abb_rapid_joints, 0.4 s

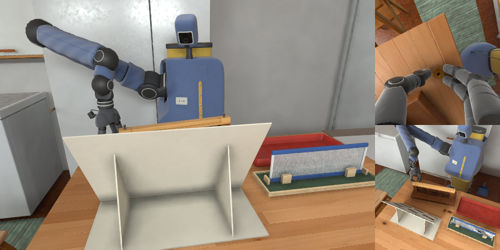R joints 145 52 -135 132 -72 25 0, 556 -331 883, -1 -1 -100, -94 34 1, 26, tips 0 -26 177, 15 22 178, -15 24 179. Torso joints 451. Base. Camera 1411 -6 1283, -94 -1 -33, -1 100 -2
MoveAbsJ [145.0,52.0,-134.9,131.7,-71.8,24.5,0.4], vmax, fine, tool0;
g_MoveTo 26.2;
Set_thumb [0.0,-25.6,176.9];
Set_index [15.2,22.1,178.1];
Set_middle [-15.2,24.1,178.8];
Set_torso [450.8];
Set_base [0.0,0.0,0.0];

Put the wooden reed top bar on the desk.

MoveAbsJ [145.1,52.0,-134.8,131.8,-71.9,24.6,0.5], vmax, fine, tool0;
g_MoveTo 37.2;
Set_thumb [0.0,-30.3,176.8];
Set_index [15.2,30.1,178.2];
Set_middle [-15.2,30.1,178.6];
